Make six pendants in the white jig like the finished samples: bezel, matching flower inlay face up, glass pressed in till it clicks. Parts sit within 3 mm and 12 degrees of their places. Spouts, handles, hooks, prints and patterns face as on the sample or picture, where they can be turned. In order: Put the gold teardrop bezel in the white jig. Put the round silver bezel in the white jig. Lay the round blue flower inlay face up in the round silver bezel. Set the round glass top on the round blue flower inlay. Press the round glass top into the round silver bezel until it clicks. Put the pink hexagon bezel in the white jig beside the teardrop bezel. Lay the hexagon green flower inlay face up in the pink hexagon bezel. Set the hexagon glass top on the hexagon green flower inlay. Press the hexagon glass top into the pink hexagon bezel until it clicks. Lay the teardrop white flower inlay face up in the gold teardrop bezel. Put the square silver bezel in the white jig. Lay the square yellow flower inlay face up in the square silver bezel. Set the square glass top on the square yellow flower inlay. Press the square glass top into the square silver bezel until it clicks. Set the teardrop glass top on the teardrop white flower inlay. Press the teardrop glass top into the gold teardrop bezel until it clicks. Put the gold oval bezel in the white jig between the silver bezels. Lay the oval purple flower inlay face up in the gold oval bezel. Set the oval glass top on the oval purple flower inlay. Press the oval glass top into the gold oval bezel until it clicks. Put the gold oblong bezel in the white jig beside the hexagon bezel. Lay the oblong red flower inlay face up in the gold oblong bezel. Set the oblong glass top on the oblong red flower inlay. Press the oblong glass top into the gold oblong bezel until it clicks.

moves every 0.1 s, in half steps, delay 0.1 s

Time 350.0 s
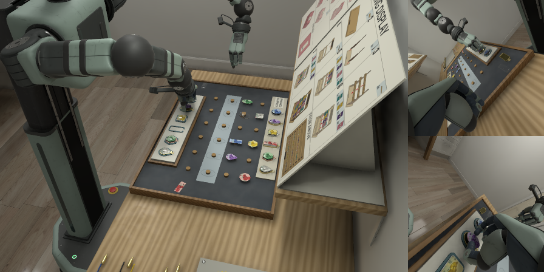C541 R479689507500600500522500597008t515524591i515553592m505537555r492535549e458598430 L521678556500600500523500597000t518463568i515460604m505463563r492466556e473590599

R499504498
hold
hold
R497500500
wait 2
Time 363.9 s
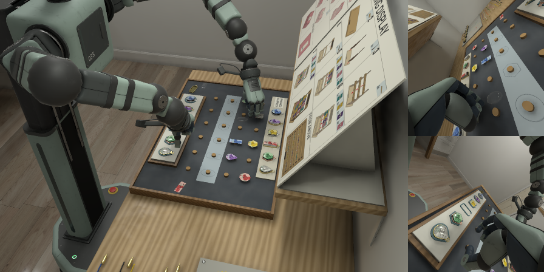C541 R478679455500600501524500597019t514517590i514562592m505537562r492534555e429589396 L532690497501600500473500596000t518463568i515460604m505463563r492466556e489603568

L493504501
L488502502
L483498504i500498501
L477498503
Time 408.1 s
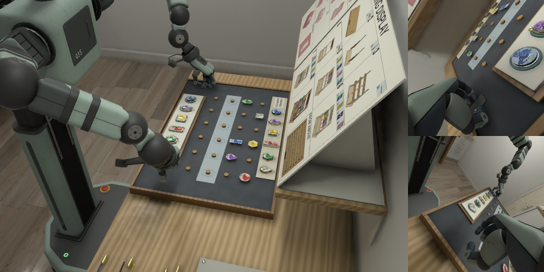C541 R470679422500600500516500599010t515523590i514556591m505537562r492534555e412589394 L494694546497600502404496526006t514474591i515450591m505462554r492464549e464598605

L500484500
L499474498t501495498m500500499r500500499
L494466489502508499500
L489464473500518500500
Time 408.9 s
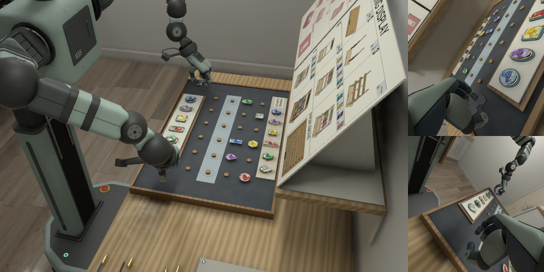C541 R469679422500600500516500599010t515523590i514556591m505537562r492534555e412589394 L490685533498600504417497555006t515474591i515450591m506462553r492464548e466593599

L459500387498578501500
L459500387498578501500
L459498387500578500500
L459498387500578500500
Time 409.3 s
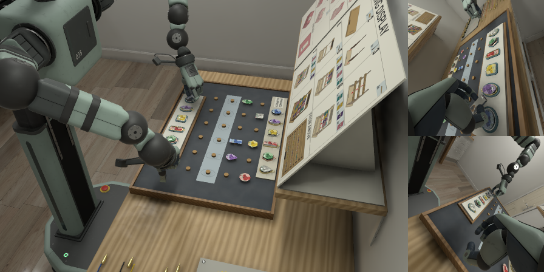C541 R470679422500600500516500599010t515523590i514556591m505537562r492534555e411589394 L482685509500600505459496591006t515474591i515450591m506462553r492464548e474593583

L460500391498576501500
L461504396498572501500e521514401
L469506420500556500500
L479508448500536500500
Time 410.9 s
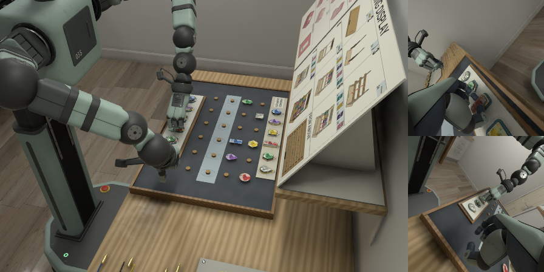C541 R469679422500600500516500599010t515523590i514556591m505537562r492534555e411589394 L472689481501600508524492597006t515474591i515450591m506462553r492464548e478596556

hold
hold
hold
hold
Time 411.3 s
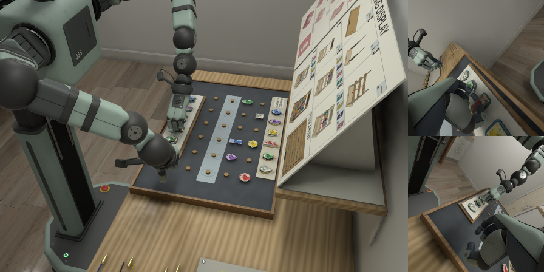C541 R469679422500600500516500599010t515523590i514556591m505537562r492534555e411589394 L473689482501600508524492597006t515474591i515450591m506462553r492464548e478596556

L498500504
hold
hold
hold
Lt500497498i500502499
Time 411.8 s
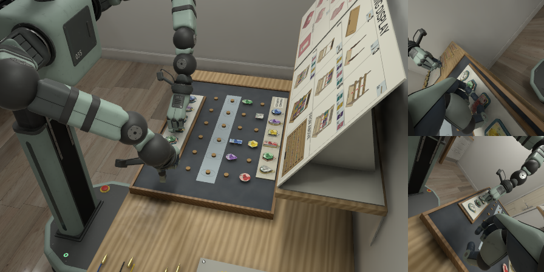C541 R469679422500600500516500599010t515523590i514556591m505537562r492534555e411589394 L473689482501600508524492597006t515474591i515450591m506462553r492464548e478596557

Lt500499500i500501500
Lt500501500i500499500
hold
Lt500502500i500498500
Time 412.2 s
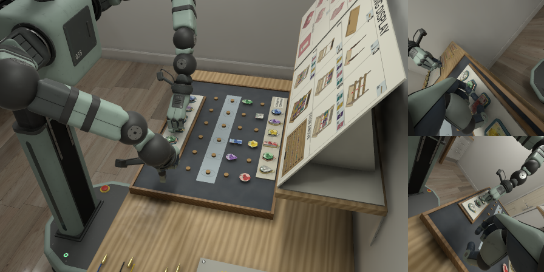C541 R469679422500600500516500599010t515523590i514556591m505537562r492534555e411589394 L472689482501600508524492597006t515475591i515449592m506462553r492464548e478596557

L500498503t500502500
Lt500502500i500496500m500500502r500501502
Lt500501500m500501505r500501504
Lm500501506r500502505
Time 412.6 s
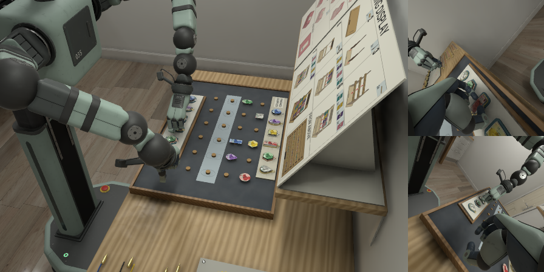C541 R469679422500600500516500599010t515523590i514556591m505537562r492534555e411589394 L473689482501600508524492597010t515477590i515446592m505462554r492465549e478596557

Li499499500m500501506r500501505
Lm500500504
Lm500500503r500500502
hold
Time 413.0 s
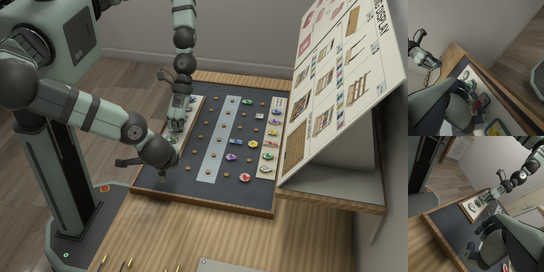C541 R469679422500600500516500599010t515523590i514556591m505537562r492534555e411589394 L473689482501600508524492597010t515477591i514445591m506464561r492466554e478596557

L497496502r500500501
L497488502
L500482503497500500500t500497500i500503500
L502484503489500499500t500495500i501505500
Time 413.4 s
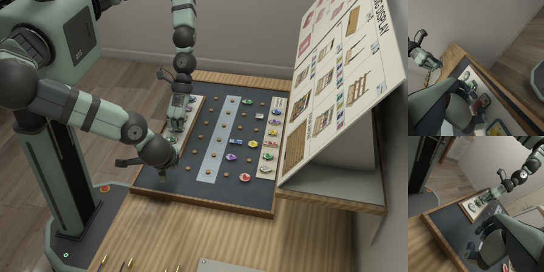C541 R469679422500600500516500599010t515523590i514556591m505537562r492534555e411589394 L473687482501600508524492597009t515476591i514445592m506464562r492466555e478595557

L502492503483500498500
Li501505500
Li500504500
L498506501t500499500
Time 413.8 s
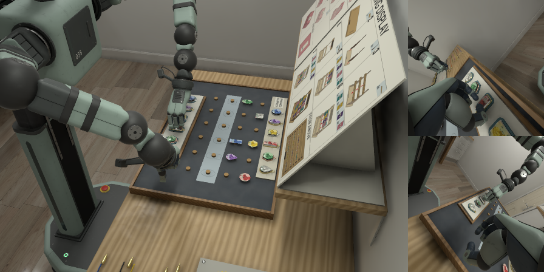C541 R470679422500600500516500599010t515523590i514556591m505537562r492534555e411589394 L473687482502600500524499597002t515472591i515451592m506464562r492466555e478596561

L498510501t500498500
L498514501t500501500
L498514504t500495497i501506497m500500499r500500499
L498514504t500498500i500501500m499500500r500500501
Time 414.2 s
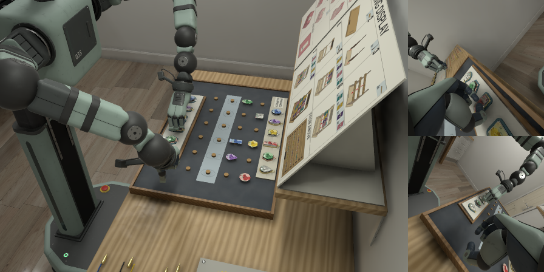C541 R469679422500600500516500599010t515523590i514556591m505537562r492534555e411589394 L473688481502600500524500597000t514471590i515453591m506464562r492466555e479597561

L499520506t501497499i501503498r500500499
L498528507m500500499
L499532508m500500498r500500498
L497530510i500503500
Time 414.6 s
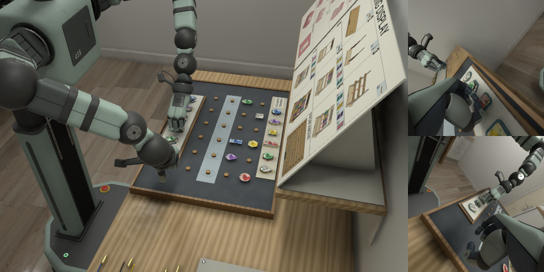C541 R469679422500600500516500599010t515523590i514556591m505537562r492534555e412589394 L473690481502600499524501597000t515467585i516453589m505464561r492466554e479599560

Lt500501504
hold
hold
L499514511i500502501
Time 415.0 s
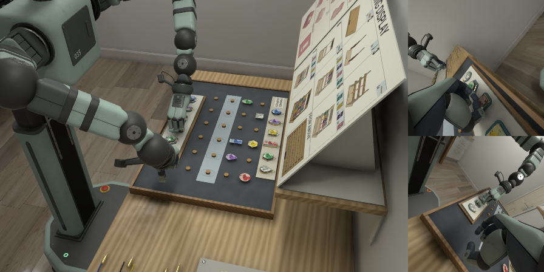C541 R469679422500600500516500599010t515523590i514556591m505537562r492534555e412589394 L473690480502600499524501597000t514466585i516454589m505464560r492466554e479599560

L499502511t500502503r500499499
L499480511t501504504i500500501r500499500e497490510
L499460511t500507504i499496501m500500502r500500501
L498456507t500507503i499493501r500501502
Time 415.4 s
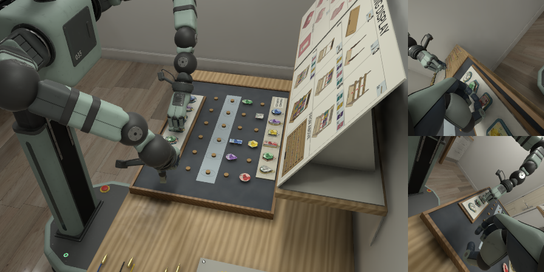C541 R470679422499600500516500599010t515523590i514556591m505537562r492534555e412589394 L473686482501600501524499597000t515469589i516453590m505464560r492466553e478596562

L497468502t500506502i499493501
Lm500500501r500500501
hold
hold
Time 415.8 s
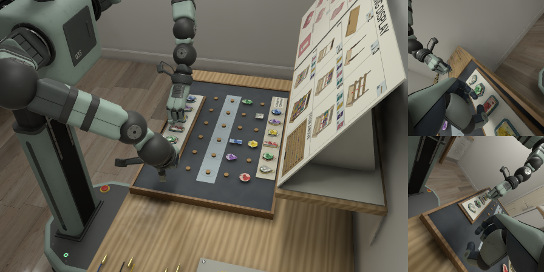C541 R469679422500600500516500599010t515523590i514556591m505537562r492534555e411589394 L473682482502600500524499597007t515475591i515446591m505464562r492466555e478593563

hold
R501484504499508498500t500498500i500502500 L504484515498492501500t500502500i500498500
R503468508499522498500t499494500i499505500 L516464530498480501500t499505500i499495500
R509442511500542500500t499491501i499508500 L533436555500460500500t499508500i499492500
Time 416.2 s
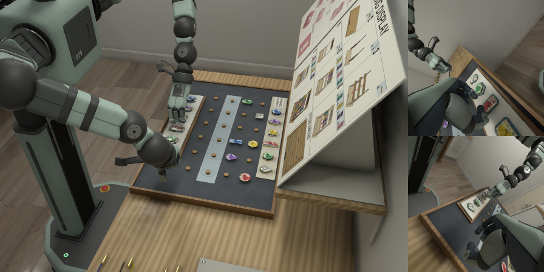C541 R470676422500600500522500597013t515521590i514558591m505537562r492534555e409588393 L475679484501600500518500598010t515477591i515444591m505464562r492466555e477591567

R512424516500560500500t498490501i499510500e440494479 L548418577500444500500t499510500i499490500
R516418518500572500500t498493500i499508500 L558410589500434500500t498510500i499490500
R519424518500576500500 L562416594500430500500i499494500e451460593
R521434517500576500500 L562426594500430500500t499504500e449470581
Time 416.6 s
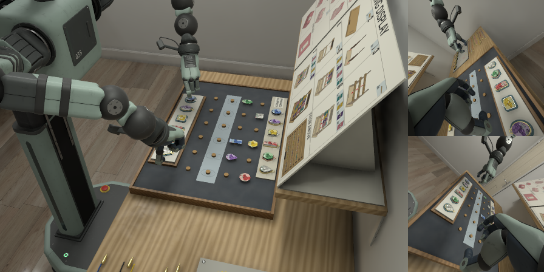C541 R474661425500600500564500576028t512512591i513568591m505537562r492534555e397587389 L486662501501600500474500596027t513488591i513433591m505464562r492466555e468581586

R524444517502576499500t501499500 L563438593500430500500t500501500e453476566
R522454518502574499500 L562450591501430502500e459480548
R521462517500574500500 L562460591501430502500e466484537
R518472516500574500500 L559472591502432499500e474488525
